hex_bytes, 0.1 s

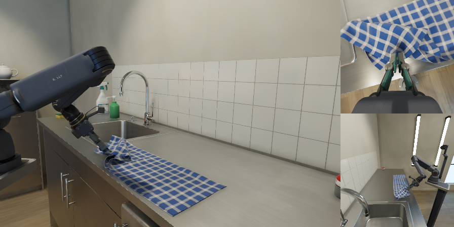R -271 289 898, 54 79 29, 43 3 -90, 3. Camera 1247, 0 17 99, 100 -2 0

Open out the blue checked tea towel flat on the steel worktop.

8BE7F97A58496F8844F17
